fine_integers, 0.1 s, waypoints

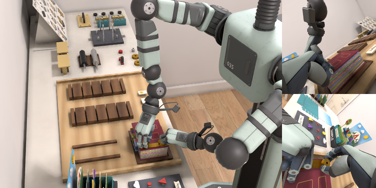R 422 -90 85, 0 0 -100, 83 56 0, 17, tips 14 25 104, 20 54 105, 5 56 105, -8 35 48. L 343 -89 71, 20 -63 -75, -74 41 -53, 0, tips 18 -37 68, 14 -43 105, 5 -36 63, -8 -34 56. Base. Camera 905 812 1087, -36 -71 -60, -89 45 1
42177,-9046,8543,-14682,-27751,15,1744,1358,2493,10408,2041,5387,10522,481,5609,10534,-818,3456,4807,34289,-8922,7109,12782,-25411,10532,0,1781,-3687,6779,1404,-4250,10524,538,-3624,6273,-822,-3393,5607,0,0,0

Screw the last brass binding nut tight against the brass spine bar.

42317,-9014,8492,-21798,-22643,84,240,1355,3790,10057,1891,4730,10319,468,4670,10240,-816,3505,4759,34305,-8981,7020,12782,-25456,10467,0,1857,-3703,6822,1324,-4737,10591,544,-3610,6320,-801,-3411,5555,4,-29,-10
